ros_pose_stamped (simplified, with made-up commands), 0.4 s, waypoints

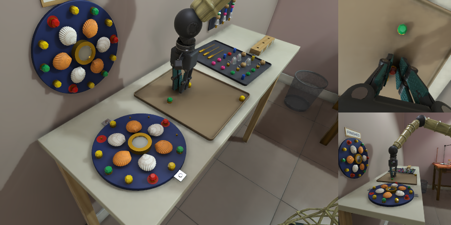R 799 -242 31, 0 1 -100, 97 -25 0, 18. Base. Camera 630 418 523, 21 -70 -69, -93 -35 6
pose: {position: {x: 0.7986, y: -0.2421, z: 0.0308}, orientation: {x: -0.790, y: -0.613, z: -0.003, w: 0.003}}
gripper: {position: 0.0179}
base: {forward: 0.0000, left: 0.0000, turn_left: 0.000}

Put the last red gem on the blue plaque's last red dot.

pose: {position: {x: 0.8127, y: -0.2108, z: 0.0731}, orientation: {x: -0.805, y: -0.593, z: -0.004, w: 0.003}}
gripper: {position: 0.0000}
